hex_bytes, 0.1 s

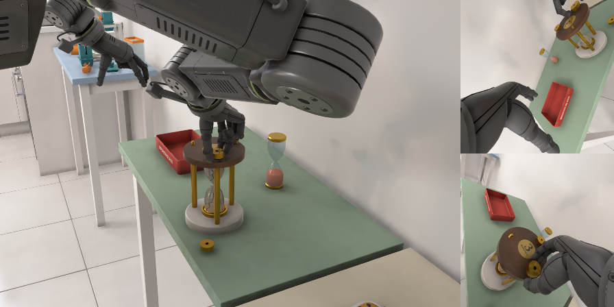R -20 358 773, 0 100 0, 49 -1 87, 35, tips 13 15 104, 20 63 105, 6 63 105, -8 33 56, -18 33 50. L -243 304 1027, -3 95 31, -100 0 -9, 81, tips 13 11 103, 20 -89 104, 5 -89 105, -8 -34 56, -18 -32 50. Base. Camera 533, 0 42 91, 100 -1 0

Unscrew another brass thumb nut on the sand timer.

800800800800800800A967FE84C8008017C58018007C0800800800800800800800800800800800800800000800800800800800800800800800800800800800800800800800800
